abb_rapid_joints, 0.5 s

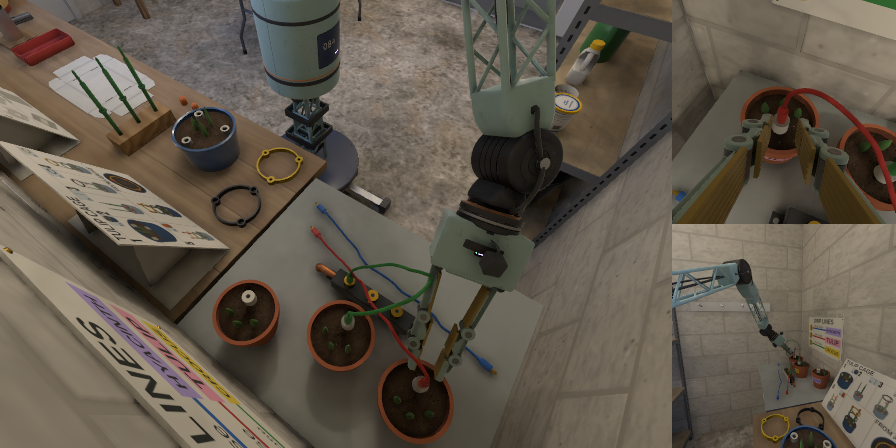R joints 32 61 80 -85 32 118, 864 -722 160, 15 -71 -69, -97 -23 2, 32. Torso joints 227. Camera 793 -880 734, -31 42 -86, 82 58 -1
MoveAbsJ [31.7,60.9,80.2,-85.1,31.5,118.1], vmax, fine, tool0;
g_MoveTo 32.4;
Set_torso [227.2];

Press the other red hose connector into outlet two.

MoveAbsJ [32.5,53.3,88.6,-56.9,28.5,78.3], vmax, fine, tool0;
